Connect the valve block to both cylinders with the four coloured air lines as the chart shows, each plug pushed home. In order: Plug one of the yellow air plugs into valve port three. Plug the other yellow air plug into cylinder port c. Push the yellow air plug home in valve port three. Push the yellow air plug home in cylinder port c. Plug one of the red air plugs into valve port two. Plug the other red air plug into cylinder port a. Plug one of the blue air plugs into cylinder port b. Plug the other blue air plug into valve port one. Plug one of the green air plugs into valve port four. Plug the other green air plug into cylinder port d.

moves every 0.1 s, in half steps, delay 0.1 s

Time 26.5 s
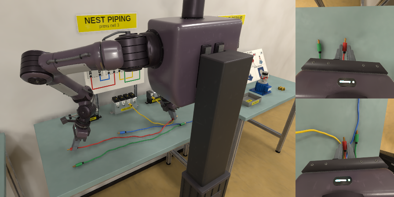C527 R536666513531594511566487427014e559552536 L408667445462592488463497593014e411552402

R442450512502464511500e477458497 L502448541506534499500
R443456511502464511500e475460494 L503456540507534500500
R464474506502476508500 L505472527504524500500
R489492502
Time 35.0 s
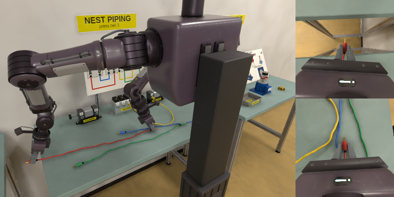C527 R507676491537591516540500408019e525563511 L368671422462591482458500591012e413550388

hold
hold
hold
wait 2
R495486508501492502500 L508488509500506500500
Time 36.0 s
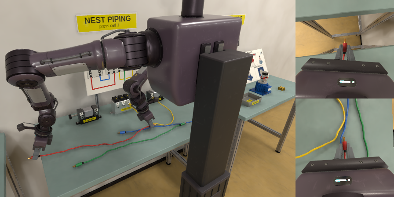C527 R503668495532592522553502415012e525555514 L371666428461591488468499595012e414547384

R474450527503464505500e493450504 L534460552505528497500
R476456526501464506500e496450505 L534464552506530499500
R475464524501464506500e501454506 L534468552506532499500
R477468523501466506500 L535472549506530499500
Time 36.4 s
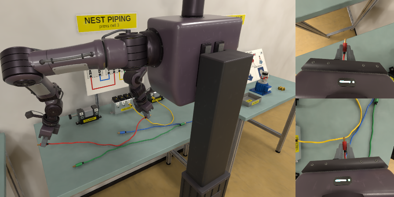C527 R497658502520593531574506433012e525544515 L378658439460592501491495599012e415545380

R478472522501466506500 L536476548508530498500
R480478521502464508500e513486518 L538478547505532497500
R479482520502464508500e520494521 L537480545506532499500
R479484520501466506500 L539484544506530499500
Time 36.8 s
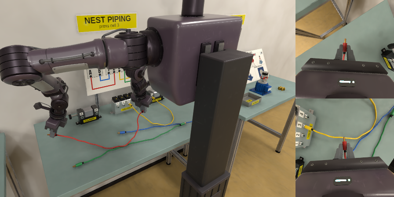C527 R491653506507593536589510456012e528539519 L386653450464592515515490598012e415544378

R478486518501466506500 L538486543506530499500
R479490515501464506500 L538488543508530498500
R481490514501464506500 L538490540507530496500
R482490516502464508500 L538490540505532497500
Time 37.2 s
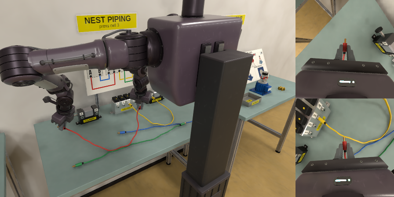C527 R486650511493593537597515482012e531534521 L394650460470592527537485592012e415544378

R480490517502464508500e528496523 L539490544506532499500
R480492517501466506500e536508529 L537494545506530499500
R480496517501466506500e538510528 L535498546506530499500
R477504521501464506500e537514527 L533506548506532499500
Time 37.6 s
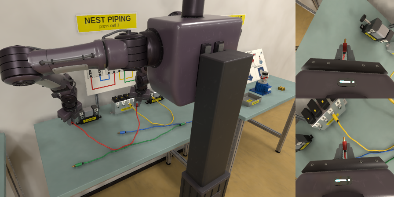C527 R481649515478591534598519509012e538534527 L402649470480591537558481579012e414544381

R474510523501464506500e537524527 L532514549506530499500
R470520528502464508500e542536526 L528526553506530499500e486506558
R470532532502466508500e542548523 L523538556506528499500e486510569
R469544538501468506500e538562517 L514544557506522499500e491524571
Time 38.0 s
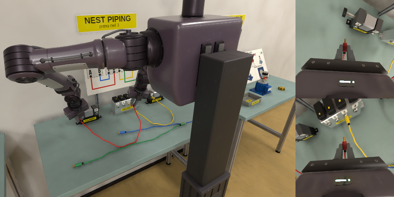C527 R474652520466590528590523536012e547541532 L408654482490589545575477562012e412546392

R469554538500474504500e531570509 L509548546503518498500
R478546530500482504500e519562500 L504536530502512499500
R487530517500490504500e508536498 L501522518503506501500
R494512506501496502500e498514497 L503508505
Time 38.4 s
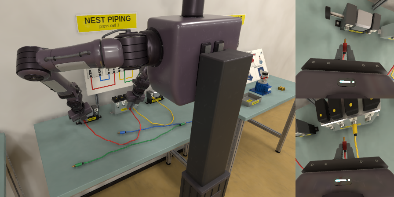C527 R468663528459588522582526551012e552553533 L409664492497588548581474553012e411551402

R502502499500498500500e496504498 L504500500500500500500
Re499504498
hold
hold
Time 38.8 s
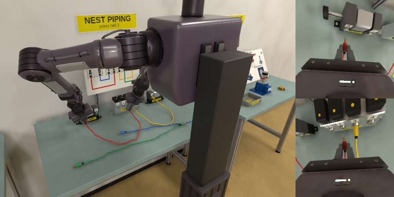C527 R467664528458588521581526552012e552554533 L409664492497588548581474552012e411551403

hold
hold
R502498496
L501496497
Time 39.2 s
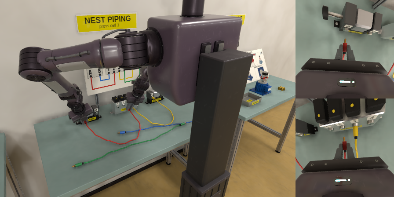C527 R467664529458588521581526552012e552554533 L409665492497588548581474552012e411551403

R503498498
hold
hold
R495498508499500498500 L498496508497502499500
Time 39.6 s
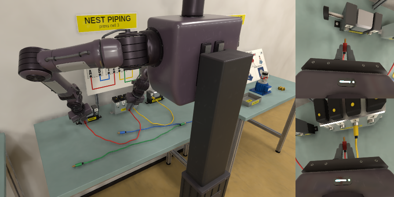C527 R467664528458588521581526552012e552554533 L409664492497588548581474552012e411551403

R489496516497498499500 L493496516
R486496520497498499500 L491496520499502498500
R487498522 L491496520
R492498517 L493496516
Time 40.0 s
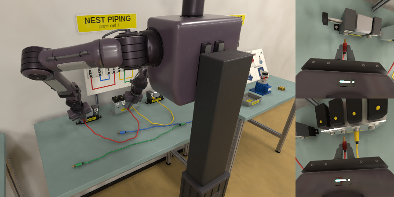C527 R464664533459589519581526552012e550554533 L406664496499588547582474551012e411551407

R494498513 L494496513
R494498513 L493498511
R493498516 L492496514
R491498520 L490496518
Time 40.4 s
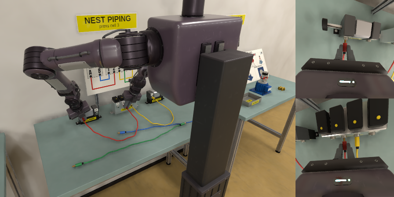C527 R463664535459589519581526553012e549554532 L405664498500589546582474551012e412552409

R487498524 L487498524
R488498523 L486498523
R485498525 L485498525
R485498525 L485498525
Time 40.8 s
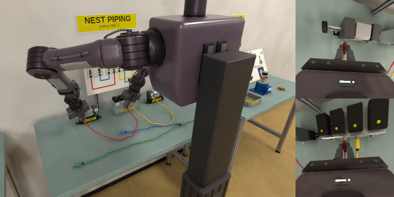C527 R462664536460590518581526553012e548555531 L404664500500589546582474551012e412553413

R491498520 L490498518
R497498507 L497498507
R505498497 L502498496
R507496496 L506498494
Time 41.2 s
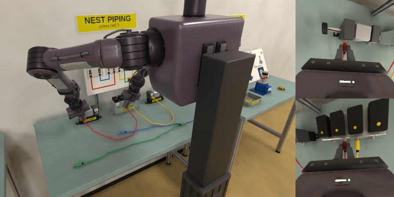C527 R461664537459589519581526552012e549555532 L404664500499589546582474551012e412552411

R507496496
hold
hold
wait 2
L508496493
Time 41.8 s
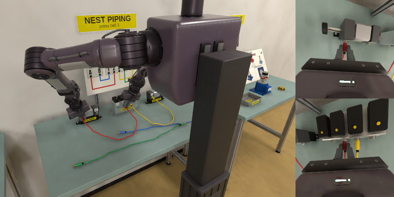C527 R461664537459589519581526552012e549555532 L404664500499588547582474551012e412552410

hold
hold
R507496496500500500510 L508496493498500501510
hold
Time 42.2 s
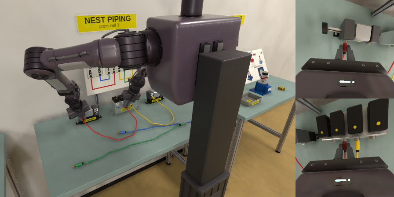C527 R461664537459589519581526552012e550555532 L404664500499588547582474551012e412552410

hold
hold
L503496498
R501500502
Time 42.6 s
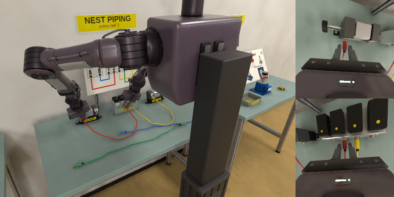C527 R462664536459589520581526553022e550554532 L405664499498589547582475552022e412552409

R501496502 L501496502
R505480497 L502486499
R517460494500502500505 L503472493
R538444493502508499500e528460518 L506456487
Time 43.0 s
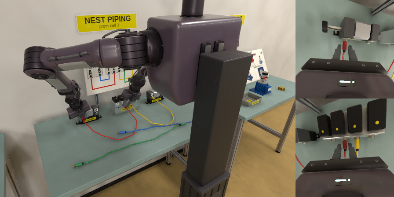C527 R462661536459589519581526552022e552552533 L405662499498589546582474552022e411550408

R558444495501516497500e539460521 L514450485500494500505
R582470500500526496500e546480519 L533458485498486501500
R598494504499532494500e549492515 L546474486495478503500e498488501
R604504505499534494500e548496513 L551492492494474501500
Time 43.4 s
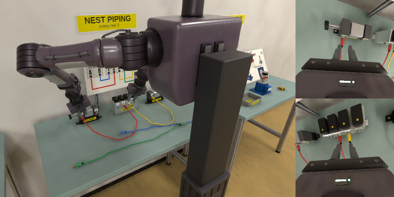C527 R477652535465590526589524539027e562546538 L409653495494589545578475558023e411546402

R602504506499534494500 L552502494494474501500
R603506503499534494500 L553504491494476501500
R603504501499536494500 L552502489495474503500
R603504501499536494500 L555504490495474503500
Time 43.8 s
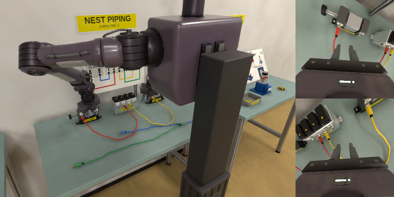C527 R500653536476592532597520514027e575546540 L420653494485591539565480573027e411548407

R603504501499534494500e544500499 L555502490495474503500
R604504502499534494500 L553502491495474503500
R603504503499534494500 L553504491495474503500
R603504501498534492500 L554504493494474501500
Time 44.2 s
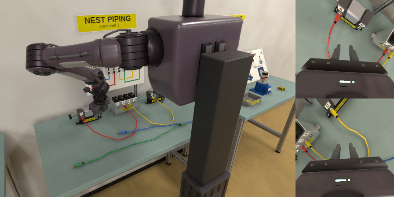C527 R522654536489593536598516487027e587546540 L432654492475592531549484586027e412551417

R602504499498536492500 L553504491494474501500
R600504500500536493500 L552504489495474503500
R602504499500534493500e565512484 L552504489495474503500e530524573
R602504499499534494500 L553502491495474503500e538520578
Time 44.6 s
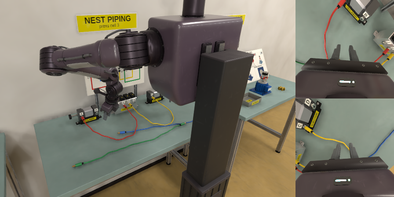C527 R545655537504593536591511461027e601548537 L444656490469592522531488594027e417557431

R602504499499534494500 L555502490495474503500e539514577
R602502499499534494500 L554504488494472501500e545506578
R601502497499534494500 L551504488494472501500e548500576
R598502496499536494500e568506461 L552502489495474503500e553498573
